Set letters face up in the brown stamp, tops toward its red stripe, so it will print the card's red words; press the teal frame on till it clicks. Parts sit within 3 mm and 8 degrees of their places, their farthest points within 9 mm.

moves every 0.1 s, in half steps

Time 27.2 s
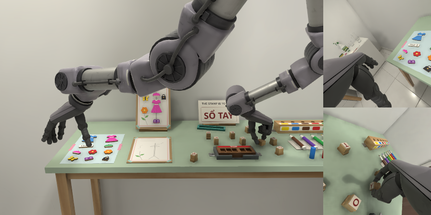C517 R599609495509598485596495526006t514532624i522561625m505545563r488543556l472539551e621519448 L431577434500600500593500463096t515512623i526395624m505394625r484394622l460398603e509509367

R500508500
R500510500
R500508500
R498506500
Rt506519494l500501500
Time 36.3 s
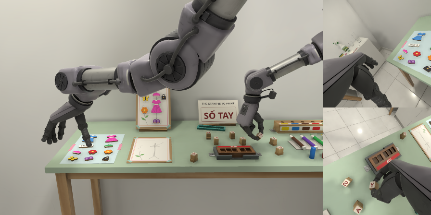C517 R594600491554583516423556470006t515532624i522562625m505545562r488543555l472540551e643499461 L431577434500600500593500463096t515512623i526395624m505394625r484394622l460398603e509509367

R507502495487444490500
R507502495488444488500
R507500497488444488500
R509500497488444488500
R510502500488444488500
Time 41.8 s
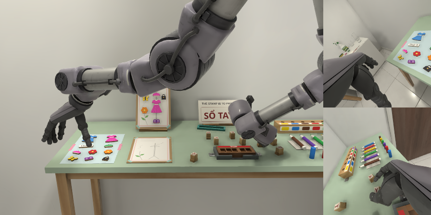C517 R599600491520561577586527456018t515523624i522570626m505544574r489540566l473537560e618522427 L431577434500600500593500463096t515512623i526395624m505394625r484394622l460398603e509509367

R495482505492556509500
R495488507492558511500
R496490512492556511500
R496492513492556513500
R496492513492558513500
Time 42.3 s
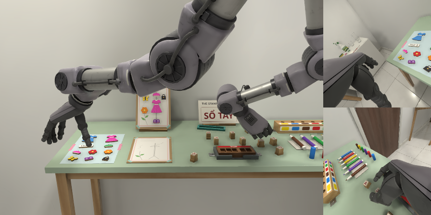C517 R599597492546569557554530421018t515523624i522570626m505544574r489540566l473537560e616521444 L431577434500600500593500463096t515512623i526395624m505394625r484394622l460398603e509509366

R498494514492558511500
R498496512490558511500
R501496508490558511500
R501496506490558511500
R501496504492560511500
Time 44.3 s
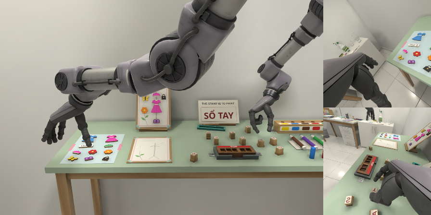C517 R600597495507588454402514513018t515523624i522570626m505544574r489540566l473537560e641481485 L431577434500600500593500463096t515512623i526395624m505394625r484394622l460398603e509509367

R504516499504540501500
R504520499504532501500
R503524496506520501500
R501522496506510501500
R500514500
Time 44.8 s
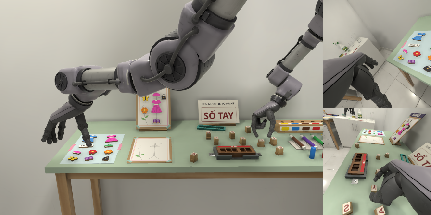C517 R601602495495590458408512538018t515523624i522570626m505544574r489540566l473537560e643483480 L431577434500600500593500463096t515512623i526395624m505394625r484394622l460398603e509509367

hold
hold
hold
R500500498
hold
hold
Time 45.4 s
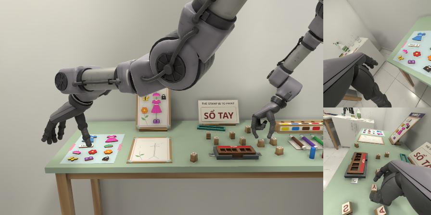C517 R601603495494591458408512538018t515523624i522570626m505544574r489540566l473537560e643484480 L431577434500600500593500463096t515512623i526395624m505394625r484394622l460398603e509509367

R494508501
R489514502
R494518501500498500500
R500520502t500501500i500497500
R500516502t500505500i499494500
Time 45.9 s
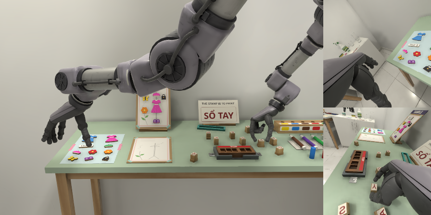C517 R599607495495591458408512537017t515524624i522568626m505544574r489540566l473537560e641489477 L431577434500600500593500463096t515512623i526395624m505394625r484394622l460398603e509509367

R498512500t500508500
R500506500t500510500i499494500
Rt500504500i499494500
Rt500499500i500498499
Rt501506498i499491497m500500499r500500499l500501499
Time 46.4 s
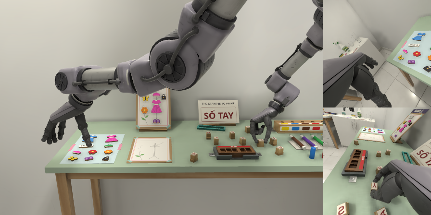C517 R599608495495591458408512537009t514529625i522562626m505544574r489540566l473537560e641490476 L431577434500600500593500463096t515512623i526395624m505394625r484394622l460398603e509509367

Rt502515495i499485494m500500497r500500497l500500497
Rt503521493i499482493
Rt503519494m500500497r500500497l500500497
Rt503519494i498481493m500500497r500500497l500500498
R500496500m500500497l500500498
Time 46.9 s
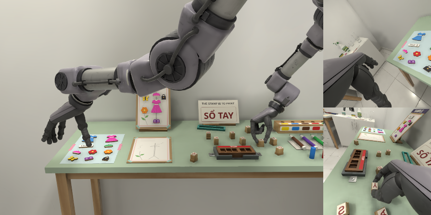C517 R599608495495591458408512537006t513532624i522561625m505544570r489540561l473537556e641490476 L431577434500600500593500463096t515512623i526395624m505394625r484394622l460398603e509509367

R500476500t504518494m500500497r500500497l500500498
R496454499500496502500
R481442495500480502500m500500497r500501497l500501498
R460442485500460500500
R445460479500448500500
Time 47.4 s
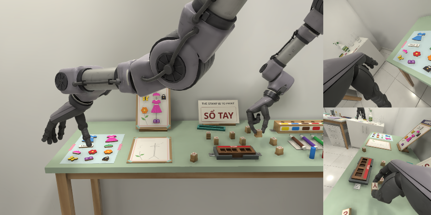C517 R594595493503591458402511517006t513532624i522561626m505544566r488541558l473538553e643479485 L431577434500600500593500463096t515512623i526395624m505394625r484394622l460398603e509509367

R437480474500442500500t505519494i498481492m500500497r500501498l500501498
R437494474500440500500
R439498474500440500500
R439498476500440500500t505519494m500501499r500501499l500501499
R441500474500440500500
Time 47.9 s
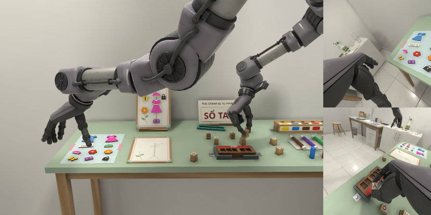C517 R578594486525591466408511462006t513531624i522561626m505544563r488542556l472539551e636490482 L431577434500600500593500463096t515512623i526395624m505394625r484394622l460398603e509509367

R440500472500438500500
R440500472500438500500
R442500472500440500500
R444500471500440498500
R446504471502442498500
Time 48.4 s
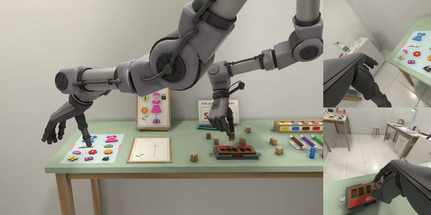C517 R564594480538591483439511421006t514531624i522561626m505545563r488543555l472540551e618512470 L431577434500600500593500463096t515512623i526395624m505394625r484394622l460398603e509509367

R452506474500448500500
R461514479500458500500
R474522486500472498500
R487526490500484498500
R497526495
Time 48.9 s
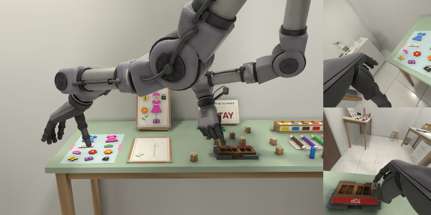C517 R555599475542591497469511406006t514531624i522561626m505545563r488543555l472540551e599522458 L431577434500600500593500463096t515512623i526395624m505394625r484394622l460398603e509509367

R502516500
hold
hold
Rt506519494
hold
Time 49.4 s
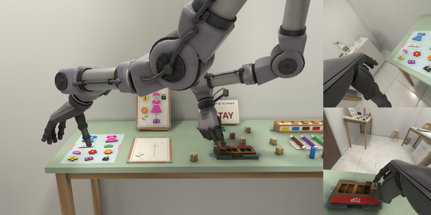C517 R555600475542591497469512406007t514531624i522561626m505545563r488543555l472540551e598522458 L431577434500600500593500463096t515512623i526395624m505394625r484394622l460398603e509509367

hold
R500502498500502500500
R502506498500504500500
R502508498
R502506498
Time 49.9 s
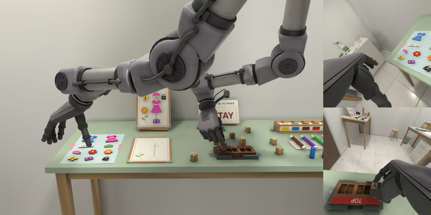C517 R555601475542591497467512406007t515531624i522561626m505545563r488543555l472540551e598522458 L431577434500600500593500463096t515512623i526395624m505394625r484394622l460398603e509509367

R498506500
R500508500
R500510500
R500510500
R502500500
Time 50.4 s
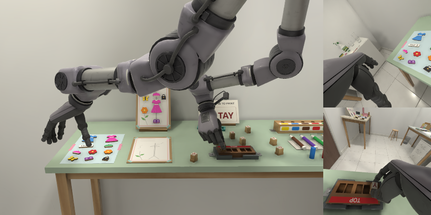C517 R555603475542591497467512406007t516531624i522561626m505545563r488543555l472540551e596523457 L431577434500600500593500463096t515512623i526395624m505394625r484394622l460398603e509509367

hold
hold
R500500498
R500500498t503520493
hold
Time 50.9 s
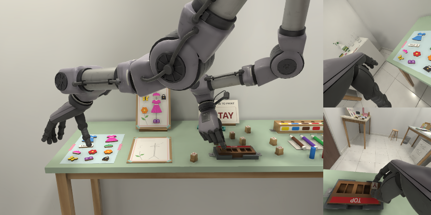C517 R555603475542591497467512406007t515531624i522560626m505545563r488543555l472540551e597523457 L431577434500600500593500463096t515512623i526395624m505394625r484394622l460398603e509509367

hold
R500500500500492498500
R500500500498484498500
R498500498
R500502500
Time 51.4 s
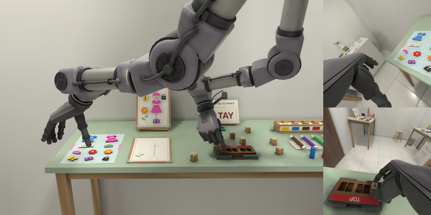C517 R555603475543590499474511404007t515531624i522561626m505545563r488543555l472540551e595523456 L431577434500600500593500463096t515512623i526395624m505394625r484394622l460398603e509509367

R502506500
R500510500
R500512500
R500510500
hold
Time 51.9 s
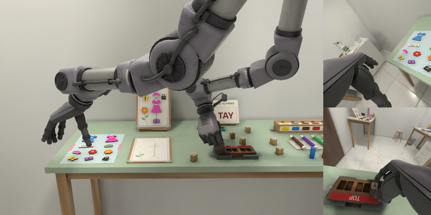C517 R555605475543590499474511404007t515531624i522560625m505545563r488543555l472540551e593524456 L431577434500600500593500463096t515512623i526395624m505394625r484394622l460398603e509509367

hold
hold
Rt503514496i499486495
R500498500t501505499i500495499
Rt500499500i500501500
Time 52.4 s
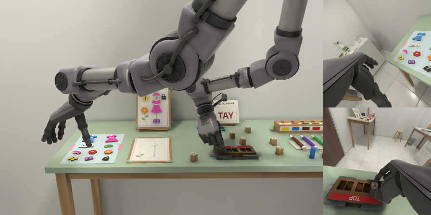C517 R555605475543590499474511404008t514530624i522561626m505545563r488543555l472540551e593524456 L431577434500600500593500463096t515512623i526395624m505394625r484394622l460398603e509509367

hold
Rt500499500
Ri500501500
Rt500497500i500503500
Rt501493500i501508500m500499503r500499503l500499502
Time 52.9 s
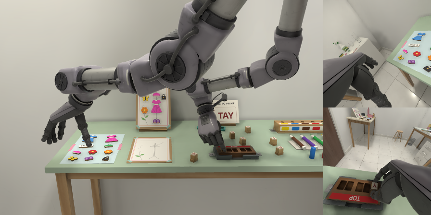C517 R555605475543590499474511404011t514528624i522564626m505545563r488543555l472540551e593524456 L431577434500600500593500463096t515512623i526395624m505394625r484394622l460398603e509509367

Rt501494500m500499506r500499505l500499504
Ri500504500r500499506l500499504
R500496500m500500506r500499505l500499505
R502476500m500500506r500499505l500499504
R508456503500498500500r500499504l500499504
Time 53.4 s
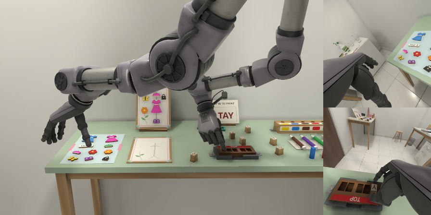C517 R555601475543590499474511404019t515523624i522570626m505544572r489541564l473538558e595523456 L431577434500600500593500463096t515512623i526395624m505394625r484394622l460398603e509509367

R538458514501494504500t500501500m500500503r500499503
R572468528501492508500
R597482536498488510500
R603494541498488512500
R601498541498488512500
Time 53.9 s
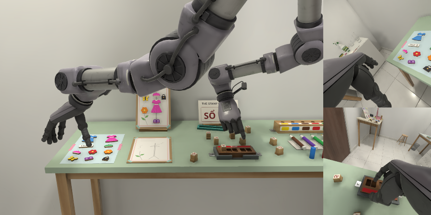C517 R577595484535594503483510402018t515523624i522570626m505544574r489540566l473538559e618514466 L431577434500600500593500463096t515512623i526395624m505394625r484394622l460398603e509509367

R603498541498488512500
R603498539498486512500
R601500539498486512500
R595502538498488512500
R586506534498490510500
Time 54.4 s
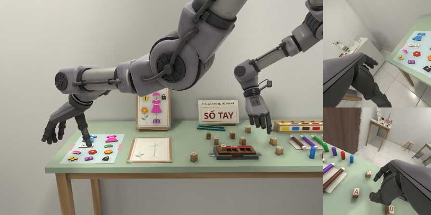C517 R601595493525597505493507400018t515523624i522570626m505544574r489540566l473538559e635494479 L431577434500600500593500463096t515512623i526395624m505394625r484394622l460398603e509509367

R567518527499492508500
R548530518497494506500
R523532508
R506528501
R498516500
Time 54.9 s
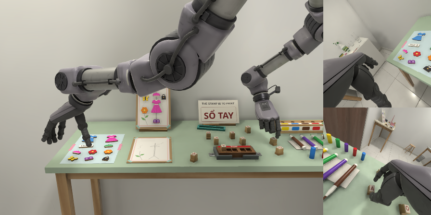C517 R612603498520598504497505400018t515523624i522570626m505544574r489540566l473538559e634496478 L431577434500600500593500463096t515512623i526395624m505394625r484394622l460398603e509509367

hold
hold
hold
hold
R503508496502498500500
R503514494
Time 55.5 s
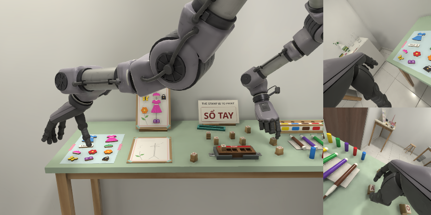C517 R612603498520598505498506400018t515523624i522570626m505544574r489540566l473538559e634497477 L431577434500600500593500463096t515512623i526395624m505394625r484394622l460398603e509509367

R501518496
R500520500t500501500i500498500
R500516500t500505500i500494500
R500512500t500508500i499491500
Rt500510500i500494500
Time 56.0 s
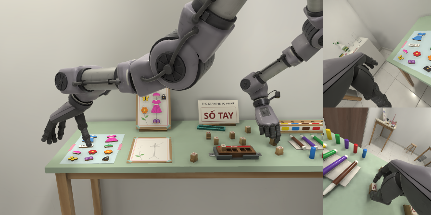C517 R612608497520598505498506400012t515527624i522564626m505544574r489540566l473538559e631501474 L431577434500600500593500463096t515512623i526395624m505394625r484394622l460398603e509509367

R500502500t500504500i500494500
Ri499495498
Rt501508497i499487495m500500498r500500498l500500498
Rt502517494i499482492m500500497r500500497
Rt503520493i499482493m500500497l500500497
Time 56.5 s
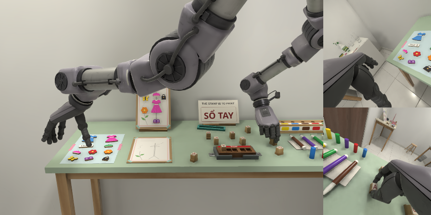C517 R612608497520598505498506400007t514530624i522560625m505544572r489540564l473538558e631502474 L431577434500600500593500463096t515512623i526395624m505394625r484394622l460398603e509509367

Rt503521493m500500497r500500497
Ri499482493m500500497r500500497l500500498
R500496500t504519494m500500497l500500498
R500476502t505518494m500500497r500500497l500500498
R498454502500506500500
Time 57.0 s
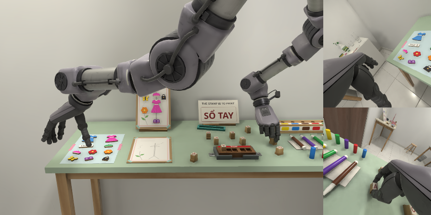C517 R612606497520598506498506400006t513531624i522560625m505544568r489540560l473538555e632500475 L431577434500600500593500463096t515512623i526395624m505394625r484394622l460398603e509509367

R487442496502524498500m500500497r500501497l500501498
R472444487506542499500
R464460482508554499500m500500497r500501498l500501498
R462478482509558497500
R464492484509560495500
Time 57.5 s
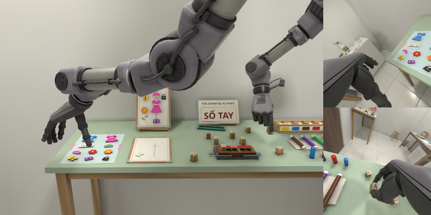C517 R605594494524597503461513409006t514531624i522560625m505544564r488541557l473539552e640482485 L431577434500600500593500463096t515512623i526395624m505394625r484394622l460398603e509509367

R466498486509560495500m500501499r500502499l500501499
R467500489509558497500
R467500489511558498500
R469500489509558497500
R469502489506560499500
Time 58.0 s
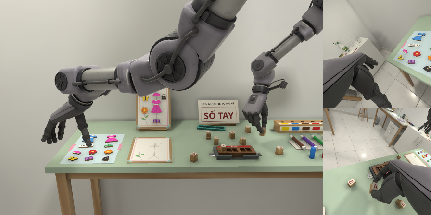C517 R596594490528596497419522445007t514531624i522560625m505545563r488543556l472540551e643477484 L431577434500600500593500463096t515512623i526395624m505394625r484394622l460398603e509509367

R469502491506560501500
R471500491504560503500
R473500492502558502500
R473500492502558502500
R474500488501560504500
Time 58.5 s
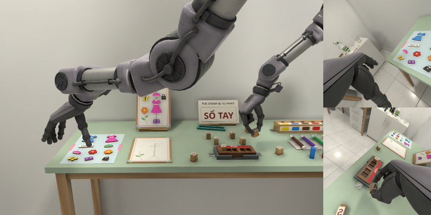C517 R588594487522596485402522498007t514531624i522560625m505545563r488543556l472540551e649480475 L431577434500600500593500463096t515512623i526395624m505394625r484394622l460398603e509509367

R476500488500560502500t506519494l500501499
R474500488500560502500
R470500487502560502500
R472502485504558503500
R474502486504560501500
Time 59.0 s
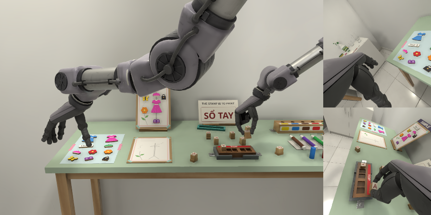C517 R580593484508597477416520551007t516531624i522560625m505545563r488543556l472541550e653490457 L431577434500600500593500463096t515512623i526395624m505394625r484394622l460398603e509509367

R476502486504560501500
R476500486506560503500
R480500487506560503500
R480500487508560501500
R480500489508560503500
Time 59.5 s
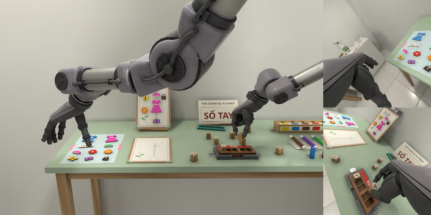C517 R574594480496598479452516586007t516531624i522560625m505545563r488543556l472541550e649501435 L431577434500600500593500463096t515512623i526395624m505394625r484394622l460398603e509509367

R480500487507560505500
R482498485507558505500
R480498485507556505500
R476502484507556505500t503519493
R474506484507550505500
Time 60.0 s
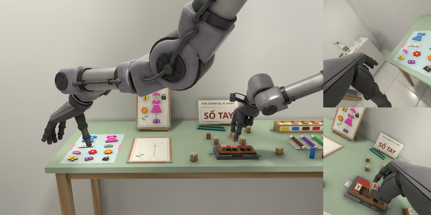C517 R567593476482598494511508599007t516531624i522560625m505545563r488543556l472541550e637510416 L431577434500600500593500463096t515512623i526395624m505394625r484394622l460398603e509509367

R476518486505540505500
R482530489503528505500
R491530494502514500500
R498524500
R502514500
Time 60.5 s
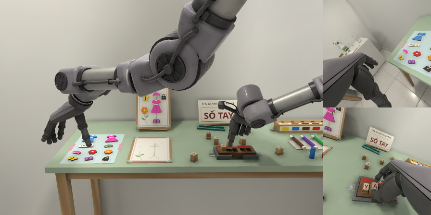C517 R563599474479598502533505594007t515531624i522561625m505545563r488543556l472541550e627515411 L431577434500600500593500463096t515512623i526395624m505394625r484394622l460398603e509509367

hold
hold
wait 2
R500500502
R499502504
R499504504
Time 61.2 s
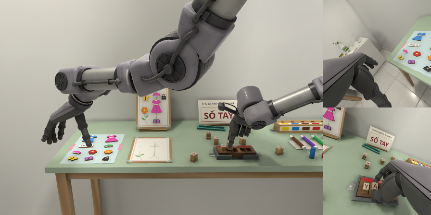C517 R563600474479598502532505594007t515531624i522561625m505545563r488543556l472541550e627515412 L431577434500600500593500463096t515512623i526395624m505394625r484394622l460398603e509509367

R500506502
R500508500
R500508500
R500508502500498500500
R500510502
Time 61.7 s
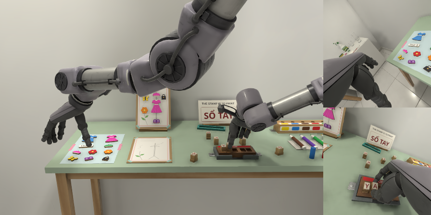C517 R563602475479598501532505595007t515531624i522561625m505545563r488543556l472541550e626516413 L431577434500600500593500463096t515512623i526395624m505394625r484394622l460398603e509509367

R500510500
R500510498
R500506500
hold
hold
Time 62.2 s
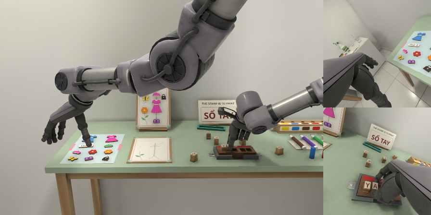C517 R563605475479598501532505595007t515531624i522561625m505545563r488543556l472541550e626516413 L431577434500600500593500463096t515512623i526395624m505394625r484394622l460398603e509509367

hold
Rt502509498i499490497
R500498500t500501500i500499500
Rt500499500i500501500
hold
Rt500499500i500500499
Ri500501500
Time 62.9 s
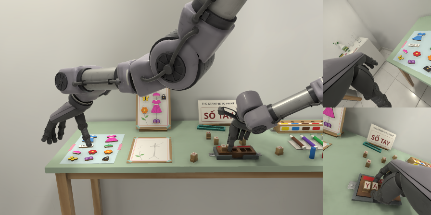C517 R563604475479598501532505595010t515529624i522563625m505545563r488543556l472541550e626516413 L431577434500600500593500463096t515512623i526395624m505394625r484394622l460398603e509509367

Rt500495500i500505500m500500501
Rt501493500i501508500m500499505r500498505l500499504
Rt501495500i501506500m500500506r500497506l501497505
Rt500498500i500503500m500500506r500498507l501498506
R500494500m500500506r500499506l500498505
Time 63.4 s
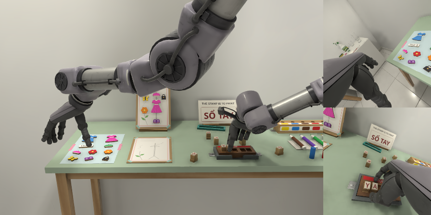C517 R563604475479598501532505595019t515523624i523570626m505544569r489540562l473538556e626516413 L431577434500600500593500463096t515512623i526395624m505394625r484394622l460398603e509509367

R500474500m500499505l500500504
R505458509
R523460532500498498500m500500502r500500501
R539468559500494500500
R548482577500494500500
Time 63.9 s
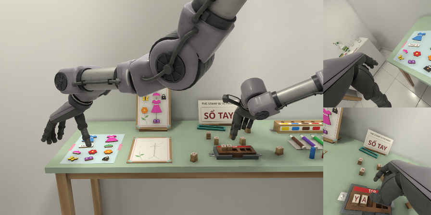C517 R569595484479598501529506596019t515523624i523570626m505544574r489540566l473538559e634513419 L431577434500600500593500463096t515512623i526395624m505394625r484394622l460398603e509509366

R551494583500494500500
R554498582500492500500
R557498586500492500500
R557500586500492500500
R553500584500492500500
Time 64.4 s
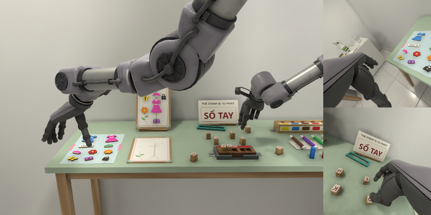C517 R584595507479598499522506597019t515523624i523570626m505544574r489540566l473538559e646502446 L431577434500600500593500463096t515512623i526395624m505394625r484394622l460398603e509509367

R555498584500494498500
R554500582502494498500
R549504573502494500500
R541512561500494500500
R531524548
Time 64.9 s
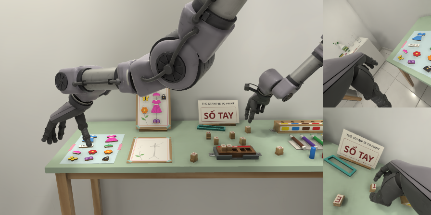C517 R596596526480598498516506598019t515523624i523570626m505544574r489540566l473538559e648492464 L431577434500600500593500463096t515512623i526395624m505394625r484394622l460398603e509509366

R518530529500498500500
R508530511
R502522502
hold
hold
